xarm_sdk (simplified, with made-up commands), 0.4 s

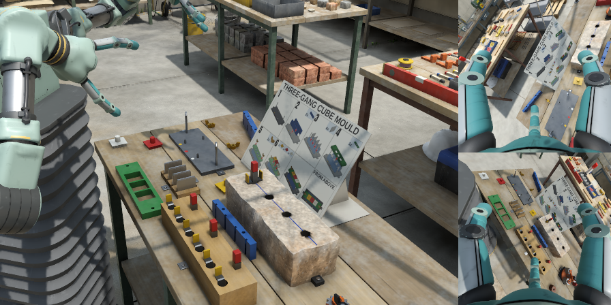R 353 -70 468, 20 79 -58, 97 -23 2, 142, tips 0 -82 147, 71 41 147, -71 41 147. L 436 418 494, 85 -5 -52, -6 -100 1, 142, tips 0 82 147, 71 -41 147, -71 -41 147. Base. Camera 834 -959 831, -21 85 -49, 97 24 0
right.set_servo_cartesian([353.4, -70.2, 468.0, 177.8, -54.9, 78.7])
right.set_gripper_position(850)
right.move_thumb(0.0, -81.8, 146.7)
right.move_index(70.7, 40.8, 146.7)
right.move_middle(-70.7, 40.8, 146.7)
left.set_servo_cartesian([435.8, 418.2, 493.6, 179.4, -58.9, -2.9])
left.set_gripper_position(850)
left.move_thumb(0.0, 82.0, 146.6)
left.move_index(71.1, -41.0, 146.5)
left.move_middle(-71.1, -41.0, 146.5)
base.move(0.0, 0.0, 0.0)

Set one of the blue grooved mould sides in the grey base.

right.set_servo_cartesian([359.2, -67.3, 466.5, 178.1, -54.7, 78.5])
left.set_servo_cartesian([441.8, 421.2, 490.5, 179.2, -58.7, -2.6])
base.move(0.5, 0.2, 0.0)
